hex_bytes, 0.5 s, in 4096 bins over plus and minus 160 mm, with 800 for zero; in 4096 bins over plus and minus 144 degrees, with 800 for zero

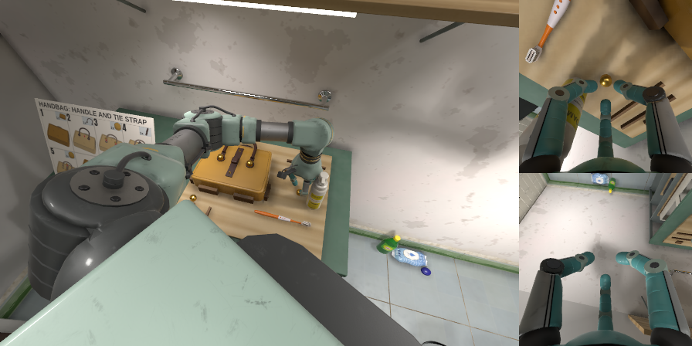R 525 271 61, 31 79 53, -76 -13 63, 38, tips 0 -27 147, 23 13 146, -23 13 146. L 141 635 423, 0 100 0, -84 0 54, 29, tips 0 23 147, 19 -11 146, -20 -11 147. Base. Head 42 53. Camera 695, 0 80 60, 100 0 0

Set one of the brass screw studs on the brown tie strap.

800800800800800800BBE8008008008008008008008008007FE8139568067FD807CB1800800800800800800800800800800800800800800
